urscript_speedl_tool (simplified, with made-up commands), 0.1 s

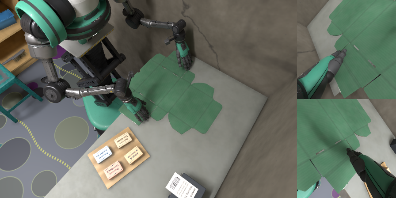R -89 923 445, -37 92 13, 87 39 -29, 28, tips 55 104 74, 26 142 100, 3 152 103, -18 145 97, -39 122 87. L 176 925 792, -27 93 26, -68 -38 63, 30, tips 55 -104 74, 27 -144 97, 5 -153 103, -18 -145 98, -40 -122 87. Base. Camera 1755, 1 88 48, 100 -1 0

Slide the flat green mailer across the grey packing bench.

right: speedl(in_tool([0.000, 0.000, 0.000, 0.00, 0.00, 0.00]), a=5)
right: rq_move(186)
right: set_thumb([0.000, 0.000, 0.000])
right: set_index([0.000, 0.000, 0.000])
right: set_middle([0.000, 0.000, 0.000])
right: set_ring([0.000, 0.000, 0.000])
right: set_little([0.000, 0.000, 0.000])
left: speedl(in_tool([0.000, 0.002, -0.004, 0.00, 0.00, 0.00]), a=5)
left: rq_move(183)
left: set_thumb([0.000, 0.000, 0.000])
left: set_index([0.000, 0.000, 0.000])
left: set_middle([0.000, 0.000, 0.000])
left: set_ring([0.000, 0.000, 0.000])
left: set_little([0.000, 0.000, 0.000])
set_base([0.000, 0.000, 0.00])
